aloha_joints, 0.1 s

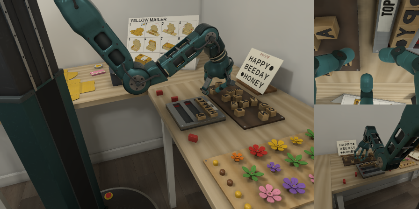R joints -23 21 100 3 -88 -146, 471 237 915, -19 35 -92, -98 1 21, 38, tips 0 -28 152, 24 14 152, -24 14 152. Torso joints 708. Base. Camera 434 -594 1317, -19 85 -49, 98 17 -9
[-0.403, 0.369, 1.741, 0.053, -1.533, -2.548, 0.26, 0.000, -0.028, 0.152, 0.024, 0.014, 0.152, -0.024, 0.014, 0.152, 0.708, 0.000, 0.000, 0.000]

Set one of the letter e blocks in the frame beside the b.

[-0.473, 0.437, 1.625, 0.023, -1.472, -2.495, 0.26, 0.000, -0.028, 0.152, 0.023, 0.013, 0.152, -0.023, 0.014, 0.152, 0.708, 0.000, 0.000, 0.001]
